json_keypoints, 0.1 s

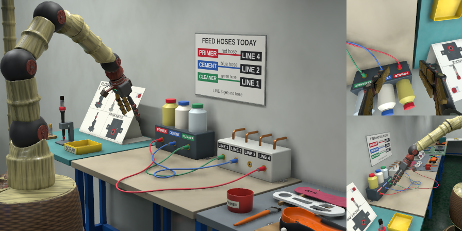R 448 507 196, 35 40 -84, -43 87 24, 80. Base. Camera 127 -1887 617, 20 96 -18, 98 -21 -1
{"arm": {"points": [406.0, 459.0, 297.3, 469.7, 463.9, 184.2, 426.6, 550.8, 207.7]}, "base": [0.0, 0.0, 0.000]}

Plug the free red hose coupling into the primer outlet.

{"done": true}
